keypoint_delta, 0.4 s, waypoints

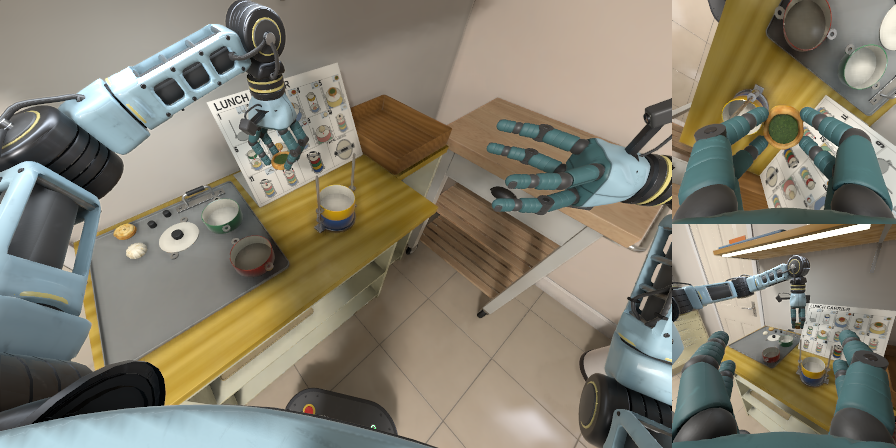R 228 211 273, -95 7 32, 32 3 95, 112, tips 19 -66 131, 19 66 131, -19 66 131, -19 -66 131. L -118 333 448, 0 100 -1, -95 0 32, 32, tips 18 24 131, 19 -24 130, -19 -26 131, -19 25 131. Base. Camera 565, 0 78 62, 100 0 0

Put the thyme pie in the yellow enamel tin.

R501500500500501500500500500 L623506527504501493498501508t500498499i500502499m500503500r500496499 B500500500
